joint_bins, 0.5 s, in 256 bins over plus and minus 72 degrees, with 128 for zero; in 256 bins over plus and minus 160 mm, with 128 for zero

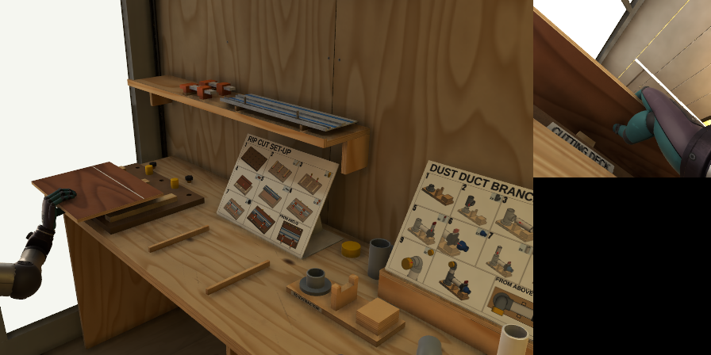R joints 11 111 77 74 -77 -87 -68, 672 283 79, 96 3 28, -28 14 95, 7, tips 15 31 124, 20 54 124, 4 52 125, -12 50 121, -28 53 109. Torso joints 539. Base. Camera 63 -1423 811, 61 70 -37, 75 -66 -1

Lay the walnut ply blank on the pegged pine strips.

124 128 128 124 129 127 129 0 128 128 128 128 129 129 128 128 128 128 128 128 128 128 128 128 128 128 128
